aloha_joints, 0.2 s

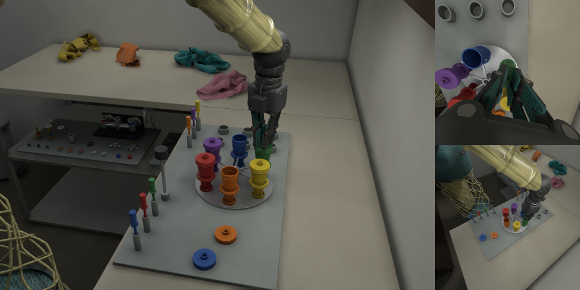R joints 125 29 23 86 -46 -53 -10, 843 -334 139, -1 0 -100, 53 -85 0, 11. Torso joints 654. Camera 392 -1030 627, 36 77 -53, 91 -42 0
[2.187, 0.503, 0.396, 1.498, -0.802, -0.924, -0.172, 0.10, 0.654]

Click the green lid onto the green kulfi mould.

[2.174, 0.500, 0.392, 1.496, -0.804, -0.909, -0.172, 0.00, 0.654]
